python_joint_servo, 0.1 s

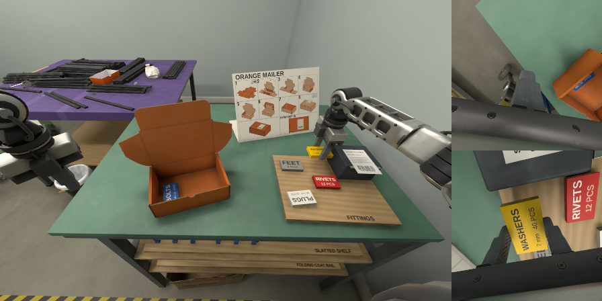R joints 53 56 -48 63 -112 89 -75, 489 -484 85, 0 0 -100, -96 27 0, 49. L joints 76 54 -73 99 -97 96 -111, 461 270 179, 1 -1 -100, 44 -90 1, 0. Torso joints 465. Base. Head -15 43. Camera 120 -22 524, 71 -19 -68, -26 -97 0
right.servo_j([0.930, 0.983, -0.846, 1.097, -1.951, 1.557, -1.305])
right.gripper.move(0.049)
left.servo_j([1.326, 0.944, -1.279, 1.719, -1.699, 1.673, -1.941])
left.gripper.move(0.000)
torso.move(0.465)
base.move(0.000, 0.000, 0.000)
head.move(-0.263, 0.743)

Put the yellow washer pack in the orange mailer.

right.servo_j([0.967, 1.004, -0.830, 1.233, -1.937, 1.657, -1.325])
right.gripper.move(0.046)
left.gripper.move(0.002)
